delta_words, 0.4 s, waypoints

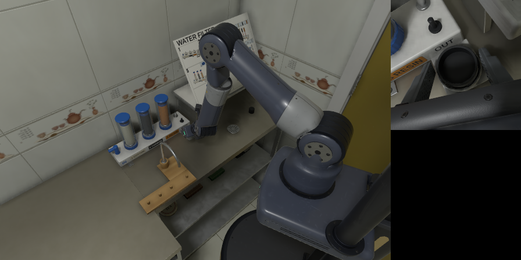R -50 806 807, -30 70 65, 91 0 42, 66. Base. Camera 1614, -2 71 71, 100 3 0

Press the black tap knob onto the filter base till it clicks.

R right 15 up 27 near 26 cw 1
